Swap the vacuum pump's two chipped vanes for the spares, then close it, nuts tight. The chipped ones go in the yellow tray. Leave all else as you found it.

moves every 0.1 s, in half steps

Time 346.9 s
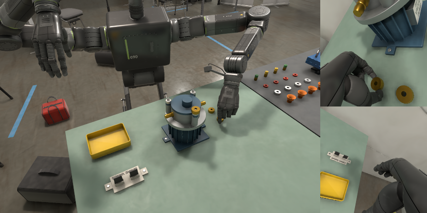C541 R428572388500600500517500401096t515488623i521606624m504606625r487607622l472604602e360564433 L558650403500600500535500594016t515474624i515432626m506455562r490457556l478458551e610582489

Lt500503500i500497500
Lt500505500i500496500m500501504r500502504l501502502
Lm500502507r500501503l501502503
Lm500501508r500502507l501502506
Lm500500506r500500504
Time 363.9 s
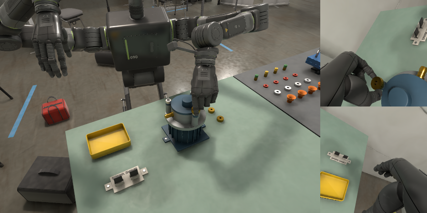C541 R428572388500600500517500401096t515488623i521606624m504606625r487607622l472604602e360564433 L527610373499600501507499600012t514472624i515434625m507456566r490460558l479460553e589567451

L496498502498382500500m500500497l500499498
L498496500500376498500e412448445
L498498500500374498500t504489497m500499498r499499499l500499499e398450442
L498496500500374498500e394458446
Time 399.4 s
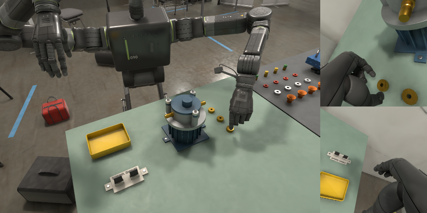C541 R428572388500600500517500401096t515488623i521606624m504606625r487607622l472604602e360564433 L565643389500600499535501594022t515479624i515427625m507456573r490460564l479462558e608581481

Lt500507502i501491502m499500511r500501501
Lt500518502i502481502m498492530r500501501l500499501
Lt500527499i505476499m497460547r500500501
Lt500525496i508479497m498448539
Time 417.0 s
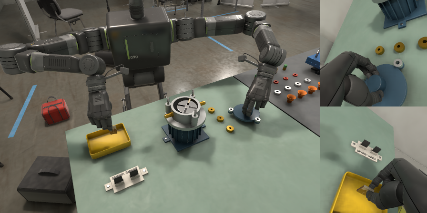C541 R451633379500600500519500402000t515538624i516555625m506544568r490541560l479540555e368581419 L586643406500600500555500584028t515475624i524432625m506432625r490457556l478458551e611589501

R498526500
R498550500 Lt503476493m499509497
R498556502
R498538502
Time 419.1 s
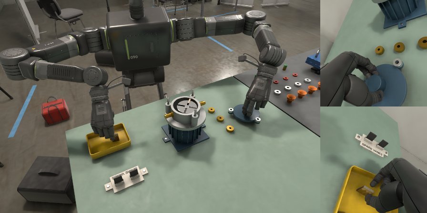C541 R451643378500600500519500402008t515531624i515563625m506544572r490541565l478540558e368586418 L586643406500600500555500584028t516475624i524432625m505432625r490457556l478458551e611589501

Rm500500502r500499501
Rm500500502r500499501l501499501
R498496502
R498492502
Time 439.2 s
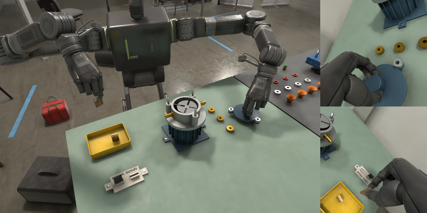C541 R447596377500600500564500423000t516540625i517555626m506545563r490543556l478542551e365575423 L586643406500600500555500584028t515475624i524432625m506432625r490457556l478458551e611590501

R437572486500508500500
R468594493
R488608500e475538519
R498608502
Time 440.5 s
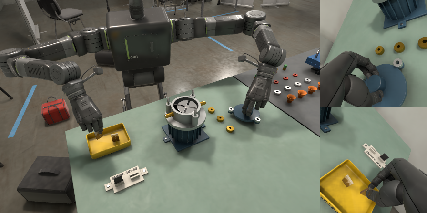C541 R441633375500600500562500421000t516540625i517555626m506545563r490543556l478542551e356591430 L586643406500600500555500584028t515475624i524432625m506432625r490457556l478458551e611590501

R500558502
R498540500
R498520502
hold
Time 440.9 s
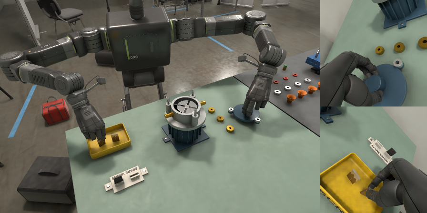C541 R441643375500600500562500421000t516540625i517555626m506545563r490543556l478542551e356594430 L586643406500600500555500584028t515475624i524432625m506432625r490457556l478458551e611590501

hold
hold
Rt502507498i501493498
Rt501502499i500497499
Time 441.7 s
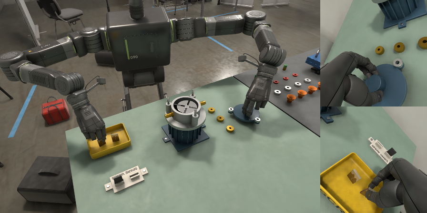C541 R442643375500600500562500421000t516538625i517557626m506545563r490543556l478542551e356594430 L586643406500600500555500584028t515475624i524432625m506432625r490457556l478458551e611590501

Rt500495500i500505500m500500502r500499501l500499501
Rt500493499i499507499r500498504
Rt499494499m500499507l501498505
Rt499497500i499503500m500497506r500499507l501499504
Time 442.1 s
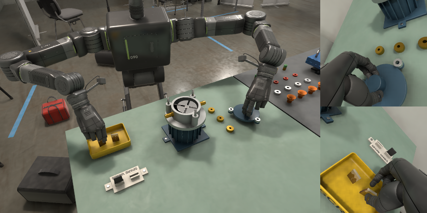C541 R442643375500600500562500421008t516531624i516563625m506544568r490541560l478540554e356594430 L586643406500600500555500584028t515475624i524432625m506432625r490457556l478458551e611590501

Rm500499506
Rm500500505r500500504l500500502
Rr500500502
R498496500l500500502
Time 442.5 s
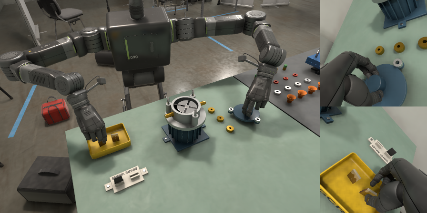C541 R442643375500600500562500421008t515530625i516564626m506543574r490540565l478539557e356594430 L586643406500600500555500584028t515475624i524432625m506432625r490457556l478458551e611590501

R498494500r500500501
R498490502l500500502
R500486502 Lt504477493m500510497
R498480502l501500501
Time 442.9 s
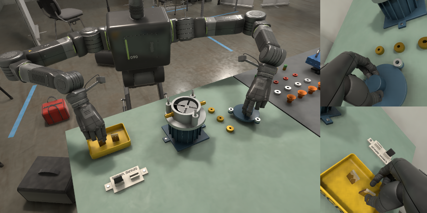C541 R442641375500600500562500421008t515530625i516564626m506543574r490540566l478539559e356594430 L586643406500600500555500584028t516475624i524432625m506432625r490457556l478458551e611590501

R500472500500502500500l501500501
R502454496500506500500e504478494
R509442484500508500500
R524452455500512500500
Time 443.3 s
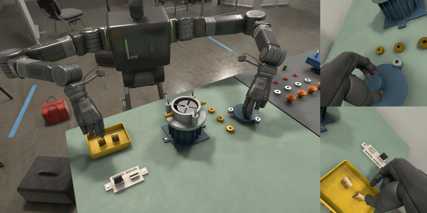C541 R443632373500600500559500419008t515530625i516564626m506543574r490540566l479539560e357590429 L586643406500600500555500584028t517475624i524432625m506432625r490457556l478458551e611589501

R541476428500514500500 Lt501476493
R552494410500514500500
R554498406500512500500
R554498408498514500500
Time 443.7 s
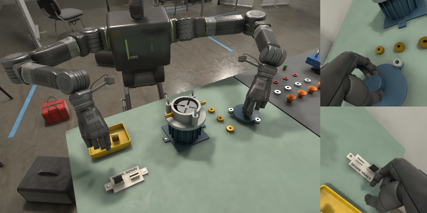C541 R451631357500600501552501415008t515530625i516564626m506543574r490540566l479539560e370589417 L586643406500600500555500584028t516475624i524432625m506432625r490457556l478458551e611589501

R552498410498514500500
R552500410498514500500e586492453
R547506416498512500500
R532524439498510500500
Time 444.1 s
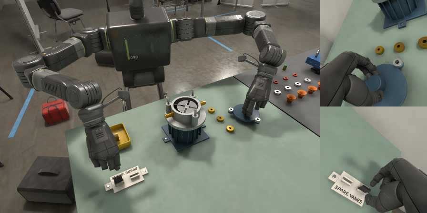C541 R463631338500600501543501410008t515530625i516564626m506543574r490540566l479539560e387588407 L586643406500600500555500584028t516475624i524432625m506432625r490457556l478458551e611590502

R515540469
R500534490
L496494502
hold
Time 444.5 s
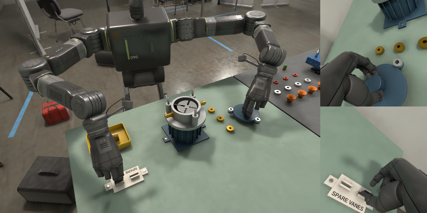C541 R464637335500600501542501409008t515530625i516564626m506543574r490540566l479539560e391591405 L586643406500600500555500584028t516475624i524432625m506432625r490457556l478458551e611590502

R498498502
hold
hold
R498512500t500502499i500497499
R498526500t500502500
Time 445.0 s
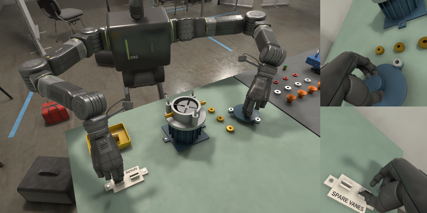C541 R464638335500600500542500409006t515531624i516562625m506543574r490540566l479539560e391591405 L586643406500600500555500584028t516475624i524432625m506432625r490457556l478458551e611590502

R498530502i500498500
R498522502
hold
hold
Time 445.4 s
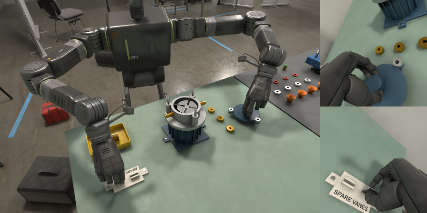C541 R464643335500600500542500409005t515532625i516561626m506543574r490540566l479539560e391593405 L586643406500600500555500584028t516475624i524432625m506432625r490457556l478458551e611590501

R498498502
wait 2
Rt500506500i501494500
hold
Rt500506500i501494500
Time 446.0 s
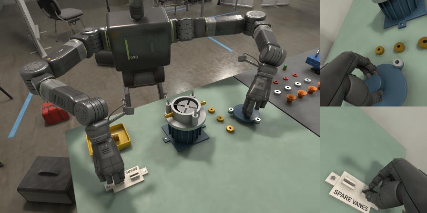C541 R464643335500600500542500409000t515537625i517556626m506543574r490540566l479539560e391593405 L586643406500600500555500584028t516475624i524432625m506432625r490457556l478458551e611590502

Rt500506500i500494500 Lt501477493
R498492502t500503500i500496500
R498482502500498500500t500505498i500494498r500500499l500500499
R498470500500494500500t501509496i502491496m500500497r500500497l500500497
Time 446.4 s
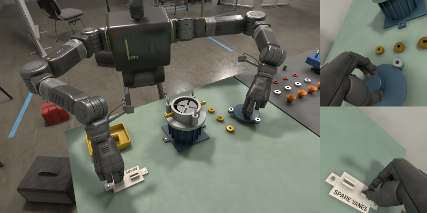C541 R464641335500600500543500410000t515538625i516554626m506543574r490540565l479539559e391593405 L586643406500600500555500584028t515475624i524432625m506432625r490457556l478458551e611590502

R496458500498492500500
R498440502498490500500t501511497i502490497m500500497r500500497l501500497
R498418502500486500500m500500497r500500497
R498398502500484500500m500500497r500500497l501501498
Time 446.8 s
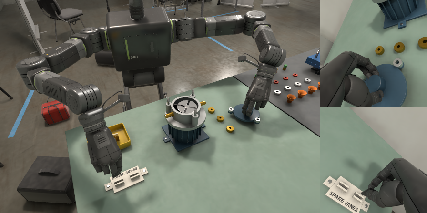C541 R464628335500600500550500413000t515539625i517554626m506544569r490540561l479540555e390589405 L586643406500600500555500584028t515475624i524432625m506432625r490457556l478458551e611590502

R498386502500482500500m500500497r500500497l500500498
R498384504500480500500
R500384502502480498500m500500497r500501497l500500498
R510390512500478500500
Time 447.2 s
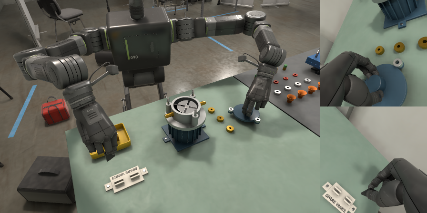C541 R464606335500600500561500420000t515539625i517554626m506544566r490541558l479540553e393580405 L586643406500600500555500584028t515475624i524432625m506432625r490457556l478458551e611590502

R519414523500480500500
R517450521m500501498r499501499l500501499
R506484510
hold
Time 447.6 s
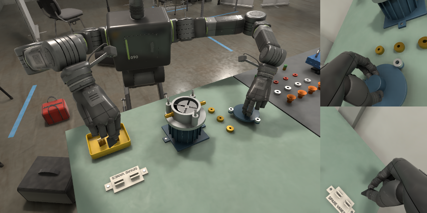C541 R467598338500600500566500425000t515539625i517554626m506545564r490542557l478541552e396575405 L586643406500600500555500584028t515475624i524432625m506432625r490457556l478458551e611590501

hold
hold
R523496525
R548492550
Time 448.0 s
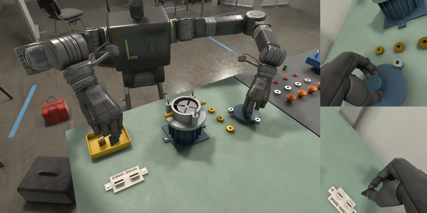C541 R470597340500600500566500425000t515539625i517554626m506545563r490542557l478541552e396575405 L586643406500600500555500584028t515475624i524432625m506432625r490457556l478458551e611590501

R571490571
R581488579
R587490583500498498500
R587488583500494498500
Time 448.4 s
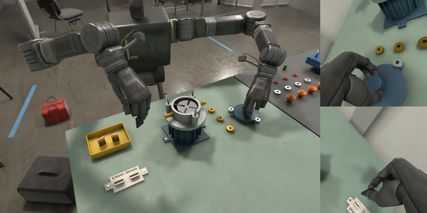C541 R487596355500600500567500426000t515539625i517554626m506545563r490542557l478541552e401572405 L586643406500600500555500584028t515475624i524432625m506432625r490457556l478458551e611590502

R583492583500484500500
R585492583500472500500
R587492583500464500500t503510497r500501499l500501500
R587492583502462498500
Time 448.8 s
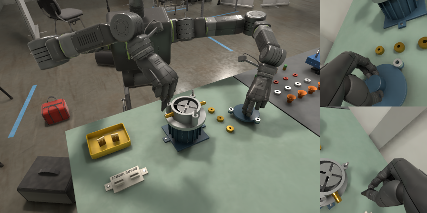C541 R504595371500600500580500439000t515539625i517554626m506545563r490542557l478542552e410570404 L586643406500600500555500584028t515475624i524432625m506432625r490457556l478458551e611590501

R585494583500464498500
R585498583500464498500
R579512579500466500500
R569528569502470500500
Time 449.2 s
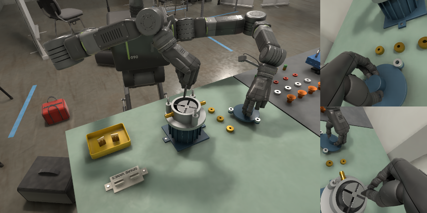C541 R521596387500600500592500460000t516539625i517554626m506545563r490542556l478542552e422570403 L586643406500600500555500584028t515475624i524432625m506432625r490457556l478458551e611590501

R542550544500480500500
R515556519
R498540504
hold
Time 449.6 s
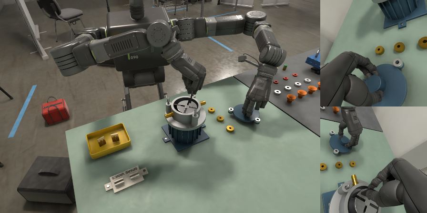C541 R525605390500600500594500466000t516539625i517554626m506545563r490542556l478542552e426575402 L586643406500600500555500584028t515475624i524432625m506432625r490457556l478458551e611590501

hold
hold
hold
hold
R494500512498506494500
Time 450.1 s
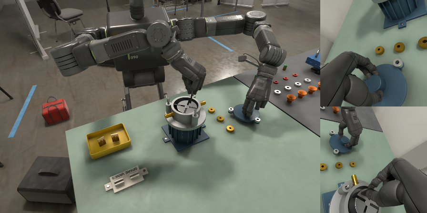C541 R525605391500600500594500466000t516539625i517554626m506545563r490542556l478542552e426575402 L586643406500600500555500584028t515475624i524432625m506432625r490457556l478458551e611590501

R489502522498512488500
R487506526496514488500
R489508520496510490500
R495506514
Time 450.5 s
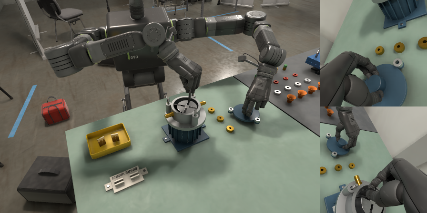C541 R524606394507600497591493459000t516539625i517554626m506545563r490542556l478542552e421576402 L586643406500600500555500584028t515475624i524432625m506432625r490457556l478458551e611590501

R498502506500502498500
hold
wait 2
R496498502
R496500502
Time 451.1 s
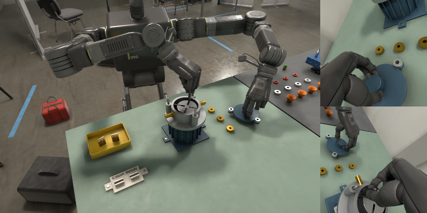C541 R524607395508600497590492458000t516539625i517554626m506545563r490542556l478542552e420576402 L586643406500600500555500584028t515475624i524432625m506432625r490457556l478458551e611590501

R496504502
R498508502
R498510502
R498510502
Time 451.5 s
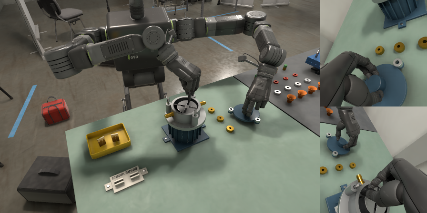C541 R524609395508600497590492458000t516539625i517554626m506545563r490542556l478542552e420577401 L586643406500600500555500584028t515475624i524432625m506432625r490457556l478458551e611590501

R498510502
R498510502
R496510502500502500500
R496510502500504500500
